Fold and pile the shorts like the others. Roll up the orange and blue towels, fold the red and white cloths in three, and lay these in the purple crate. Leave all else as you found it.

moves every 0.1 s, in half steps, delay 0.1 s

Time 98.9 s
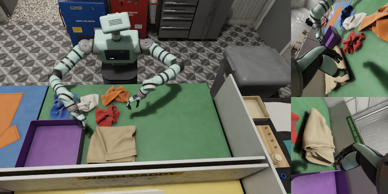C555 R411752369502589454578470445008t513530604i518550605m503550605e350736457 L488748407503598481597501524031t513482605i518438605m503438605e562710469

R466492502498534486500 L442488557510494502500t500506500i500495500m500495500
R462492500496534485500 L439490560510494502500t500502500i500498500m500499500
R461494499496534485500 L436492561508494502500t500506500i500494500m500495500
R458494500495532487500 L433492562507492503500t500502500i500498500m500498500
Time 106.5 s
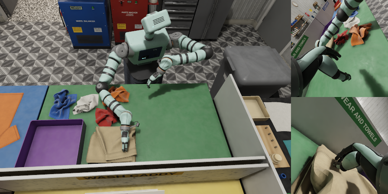C555 R480774343503585447488448415007t513531604i518550605m503550605e432747443 L521745454500600500578500562060t512497605i518425605m503425605e611695488

Rt499497501
hold
R501498498t499496501
R501498494
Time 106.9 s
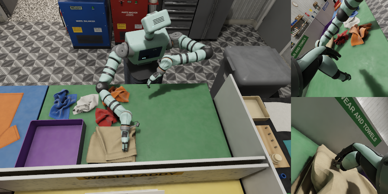C555 R480774343503585447488448415006t513531604i518550605m503550605e432747443 L522745454500600500578500562060t512497605i518425605m503425605e611696488

R501500489t499495501
R501500487
R500500487t499496501
R501502485
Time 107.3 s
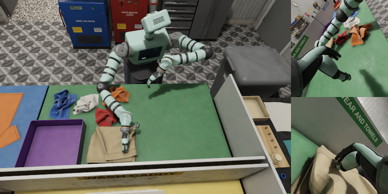C555 R480774340503585447488448415008t512529604i518550605m503550605e434746442 L522745454500600500578500562060t512497605i518425605m503425605e611696488

R501502483
R502502481
R500502480
R500502482t501497501
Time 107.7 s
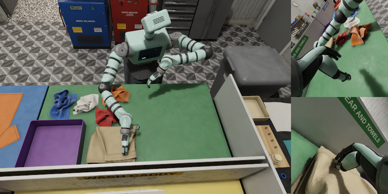C555 R481774337503585447489448415009t512529605i518550605m503550605e437745440 L522745454500600500578500562060t512497605i518425605m503425605e611696488

R501504483
R501504483
R499502484
R501504485
